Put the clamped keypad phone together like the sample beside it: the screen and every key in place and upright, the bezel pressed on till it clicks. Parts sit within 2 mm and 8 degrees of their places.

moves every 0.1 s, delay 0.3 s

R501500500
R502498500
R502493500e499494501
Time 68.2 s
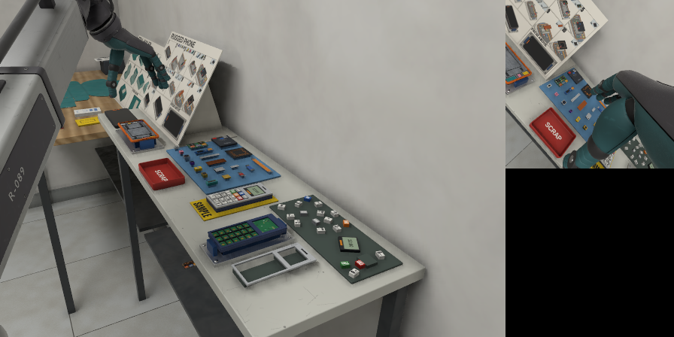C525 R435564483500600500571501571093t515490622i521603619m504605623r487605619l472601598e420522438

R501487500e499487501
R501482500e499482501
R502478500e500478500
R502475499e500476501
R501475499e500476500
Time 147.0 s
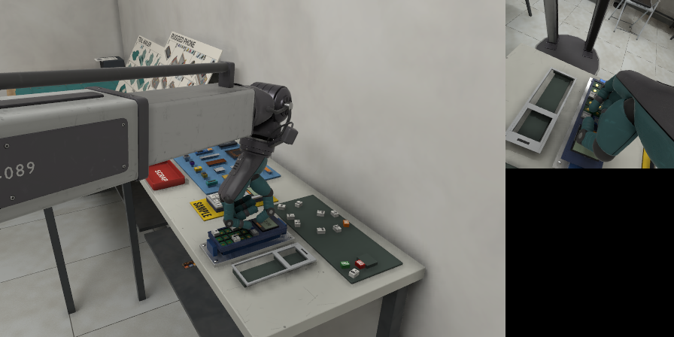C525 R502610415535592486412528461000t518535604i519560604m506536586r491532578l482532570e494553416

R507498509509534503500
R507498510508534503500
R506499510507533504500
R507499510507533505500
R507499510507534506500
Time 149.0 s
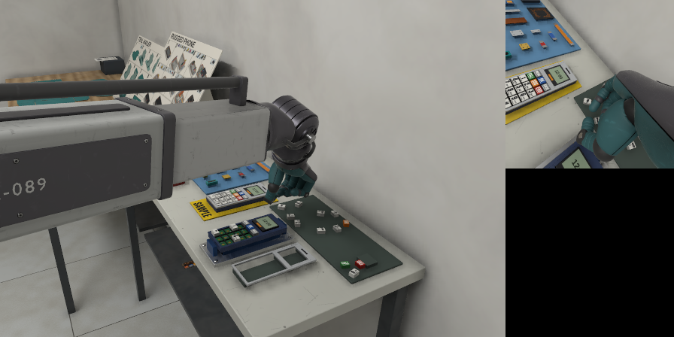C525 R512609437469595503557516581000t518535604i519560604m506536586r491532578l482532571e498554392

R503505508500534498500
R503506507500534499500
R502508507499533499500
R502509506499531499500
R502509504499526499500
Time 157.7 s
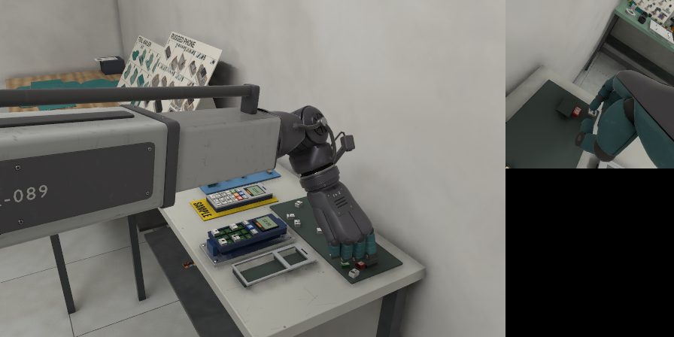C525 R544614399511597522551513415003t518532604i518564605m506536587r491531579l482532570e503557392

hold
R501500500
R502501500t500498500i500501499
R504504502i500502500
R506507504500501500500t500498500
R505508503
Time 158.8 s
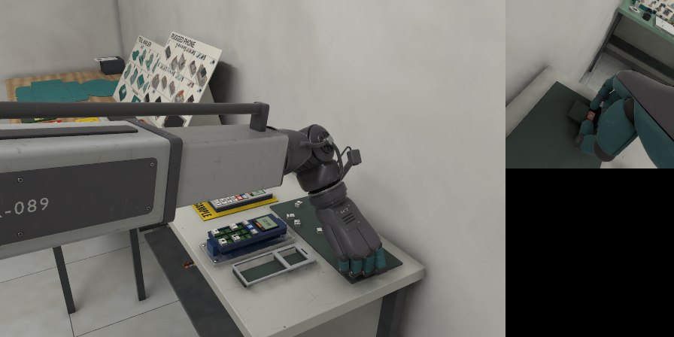C525 R548620400515596524550513415006t518530604i518565605m506536587r491531579l482532570e506564392

Rt500505500i500495499
hold
Ri500501500
Rt500502500i500501500
hold
Rt500501499i501494498m500499498r500500498l501500500
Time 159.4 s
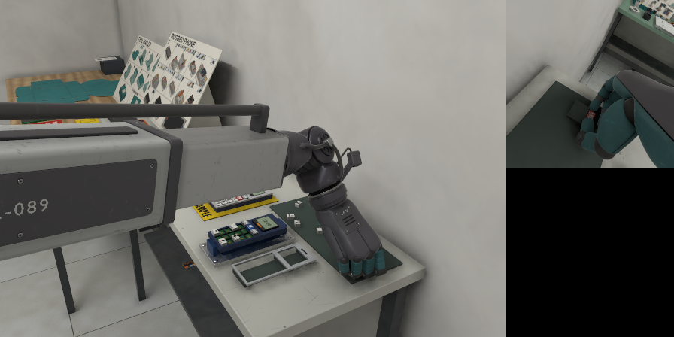C525 R548621399515596524550513415000t518534604i518562605m506536587r491531579l482532570e506564392

Rm500498496r500499496l501499498
R501498500m500498496l501499496
R500495501t501502499i501495498m500498496r501499496
R499490501500496501500t501504498m500499496r501499496l501500497
R497485501499489501500t501505498i501495498m500499496r500499496l501500497
R494484501499481501500t500507497i501495498m500499496r500499496l501500496
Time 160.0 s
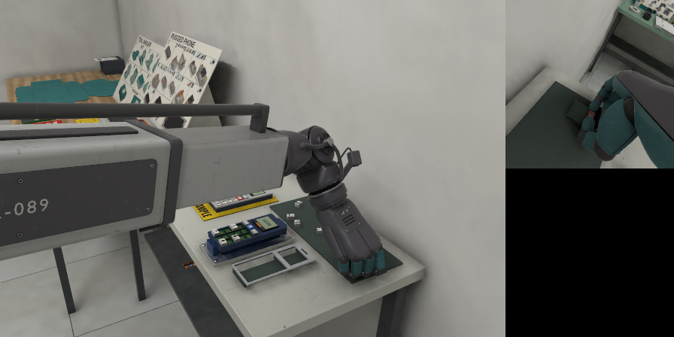C525 R548620399515596524550514415000t517535603i519561604m506535584r491531576l482531568e506564392

R490486502499473502500t500506497i500496499m501499496r500499496l501500496
R488488503499468502500t500504497i500498499m501499496r500499496l501500496
R487490504498467501500t500504497m500499496r500499496
R485492504498466501500i500498499m500500497r500500497l500500499
R485494504498465502500t500502498i500498500m500500499l500500502
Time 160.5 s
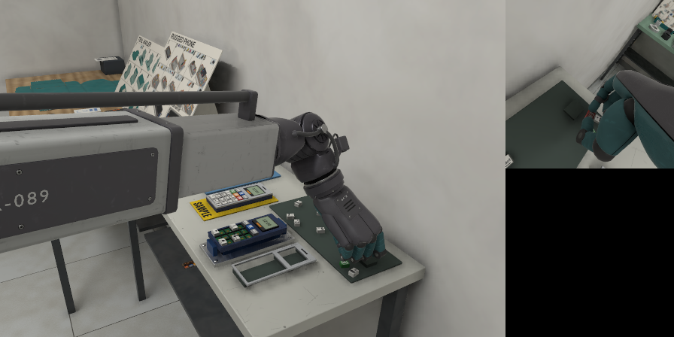C525 R544613400506597526572514432000t518535605i519559604m506533578r492529571l483531562e502557387

R484496504498465501500m500501502r500501499l500500503
R484497505498466501500i500498500r500501501
R483498506497466501500i500499499m500501503l500500503
R483498506497465501500t499501498m500501503r499501502l500500504
R483498505498465500500m500501504r499500502l500500504
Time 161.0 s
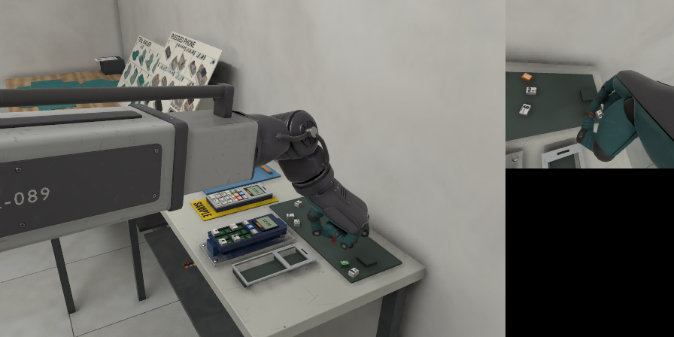C525 R535609403488597519599514490000t518535604i519560604m507533575r492529568l483531560e495552375

R483499505498466500500m499501504r500500502l500500504
R482500506498466500500t501504498i501496499m500500501r500500499l501500502
R482500506498465500500t501505497i501494498m500499496r500499496l501500498
R482500506498465500500t501506497l501500496
R481500506498465499500t500505497m500499496r500499496l501500496
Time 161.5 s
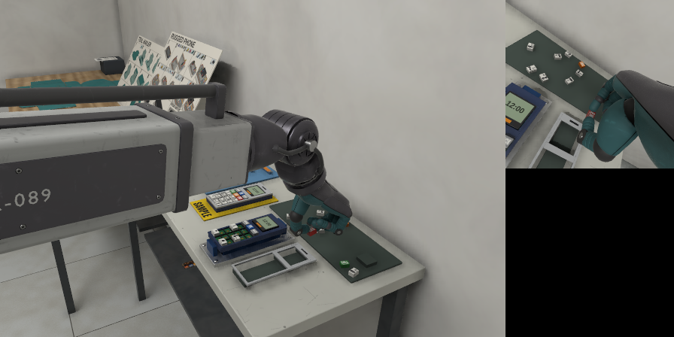C525 R525608405481598502584515552000t517535604i519561604m507534580r492530572l482531564e494551370

R481500505498465499500t500504497i500497498m500499496r500499496l501500497
R481500505498465499500i500498499r500500497
R481501506499465499500t500503498i500499500m500500499r500501498l501500501
R481502506499466499500t500502498m500501503r500501501l500501503
R481502505499467499500m500501505r500501502l500501504
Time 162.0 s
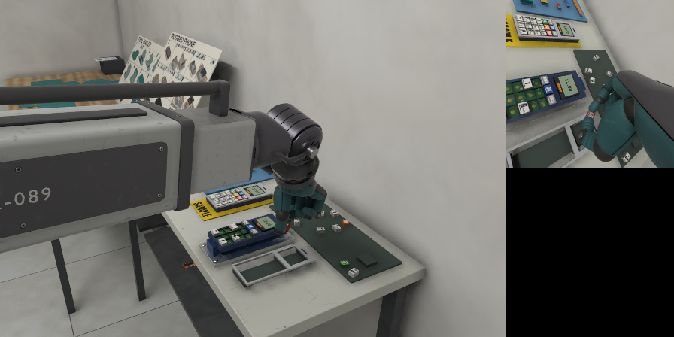C525 R514607408489599487533516593000t518535604i519559604m507533575r492529569l483531560e496550370

R481503504499469499500m500501505r499501503l500501505
R482505504499474500500t500501499m500501504
R484507504500481500500m499501503r500500502l500500504
R490506503500489500500m499501503r500500501
R496503501r500500501
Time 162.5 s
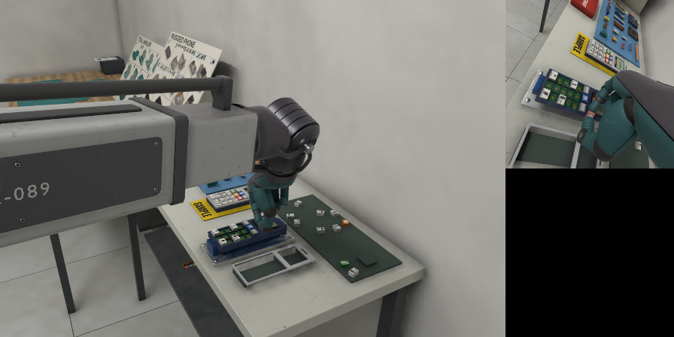C525 R504608410504598483472517594000t518536604i518560605m507533578r492530570l483531562e496550376

Rl501500502
hold
hold
R501501500502499504500
R502503500503499507500
R502504500502500505500
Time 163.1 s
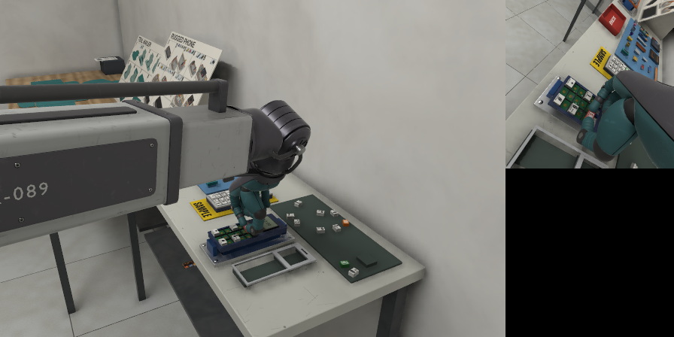C525 R499610411507598484455518587000t518535604i519560605m506534582r492530574l483531566e494552379

R501504500501500502500
R501504500
R501504500
R501503499
R500501498
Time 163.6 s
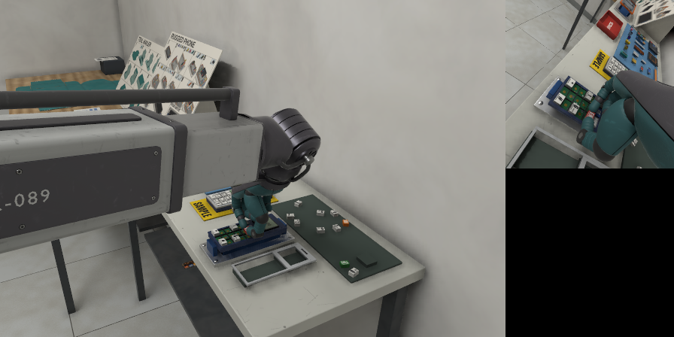C525 R499612411501599487453512587000t518535604i519560605m506534582r492530574l483531566e497554378

hold
hold
hold
Rt500501499i500499499
Rt500499500i500501500r500500499l501500500
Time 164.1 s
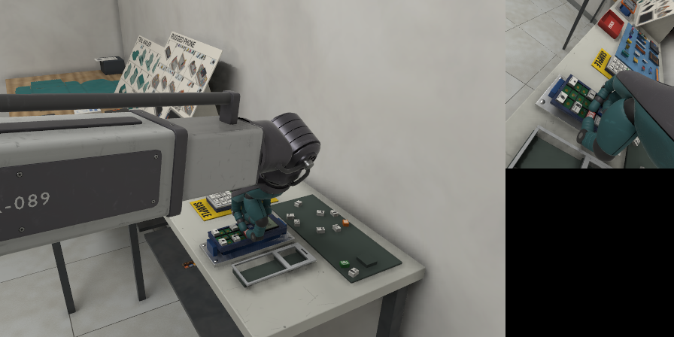C525 R499613411501599487453512587000t518535604i519560605m506534582r492530574l483531566e497555378

Rr500500499l501500500
Rr499500500l500500501
Rt500498500i500501500r499500500l500500501
Ri500502500r500499500
Rt500498500i499503501r501500500
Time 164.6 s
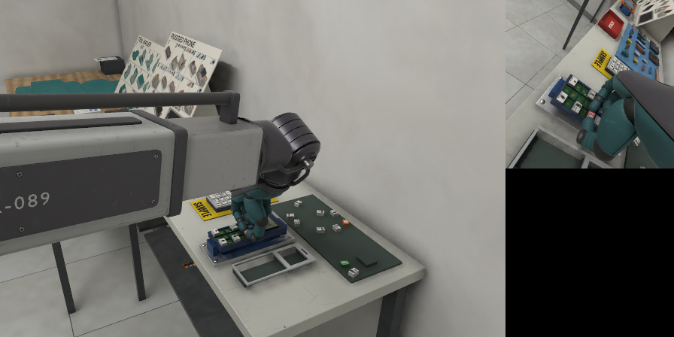C525 R499613411501599487453512587000t518535604i519561605m506535582r492530574l483531566e497555378

hold
R502498500m500500501r500501501l500501501
R503494499m500501503r499501502l500501502
R509491497500504500500i500500499
R517491495500511501500m500501503r500500502l500501502
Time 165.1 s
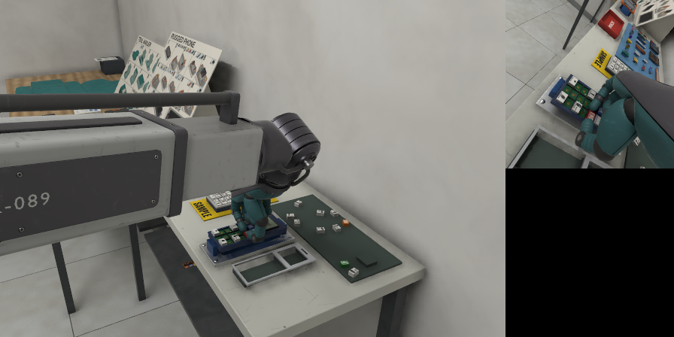C525 R499613411501599487453512587002t518532604i518564605m506535582r492530575l482531567e497555378

R522493493500519501500i500499499m500501503r500500501l500501502
R524495492501526501500l500501502
R524497492501530502500
R524499491501531502500
R525500491501531501500
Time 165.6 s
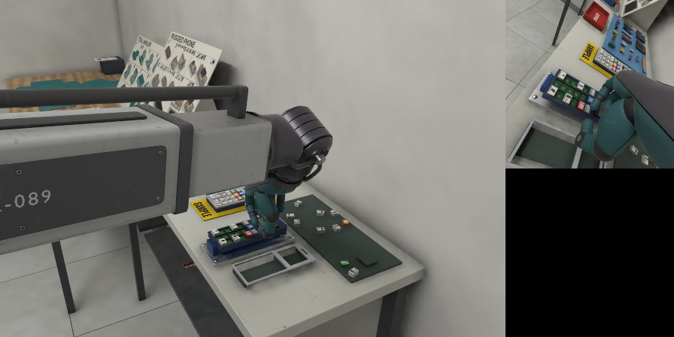C525 R505609409497599487468511594003t518532604i518564605m506536585r491531578l482532569e501552374

R525500491501531501500
R524501492501531500500
R524502491501531500500
R524502491502532500500
R523503491502532500500
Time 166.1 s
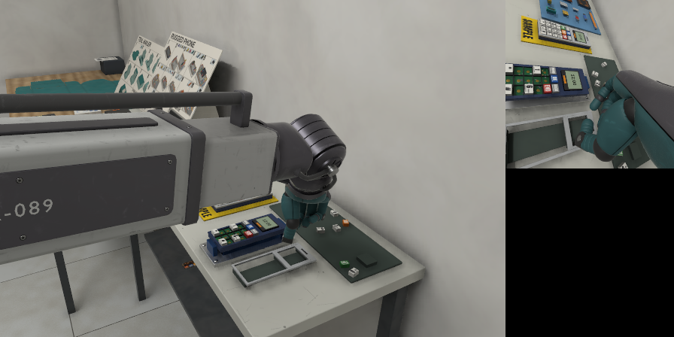C525 R518608405487599493525510596003t518532604i518564605m506536587r491531578l482532570e502552365

R523504492502531500500
R523505492502531499500
R522508492501531499500
R521511493501530499500
R517514495501525499500
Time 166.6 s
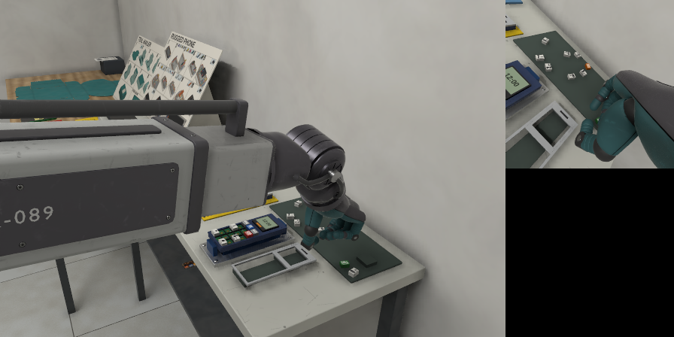C525 R531609400485599505575508565003t518532604i518564605m506536587r491531578l482532570e501553362

R510516497501518499500
R505512498500511499500
R502506499500505499500
hold
hold
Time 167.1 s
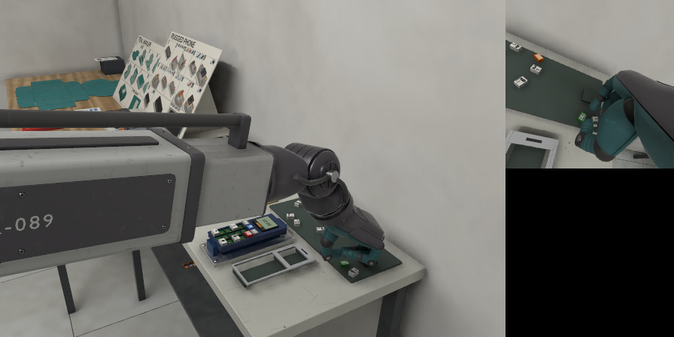C525 R541616397490598515597507522003t518532604i518564605m506536587r491531578l482532570e500559365

hold
R500504504t500498500i500502500
R500508507499501501500
R500508505t500498500
R501507502
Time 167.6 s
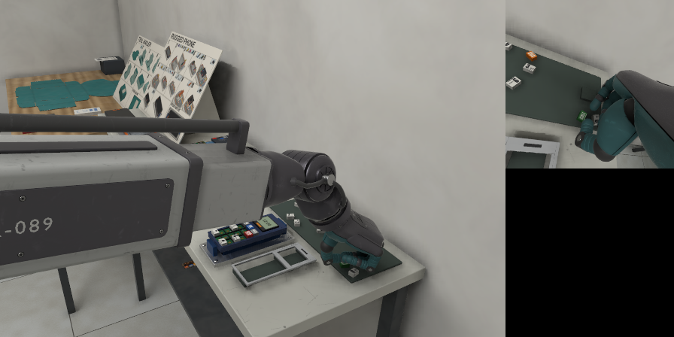C525 R541617397491598515598506517003t518532604i518564605m506536587r491531578l482532570e500561366

hold
hold
hold
Rt500503500i500497500
Rt500505500i501496500
